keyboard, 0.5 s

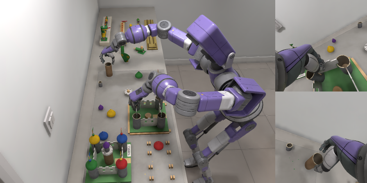R -226 1009 1353, 0 100 0, -96 0 29, 56, tips 15 11 124, 23 82 126, 6 82 125, -10 41 66. L -24 1003 930, -2 100 2, 98 1 21, 0, tips 15 -39 125, 24 -51 126, 6 -55 125, -10 -42 57. Base. Camera 1976, -1 69 72, 100 2 0

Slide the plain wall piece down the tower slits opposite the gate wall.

L> f6
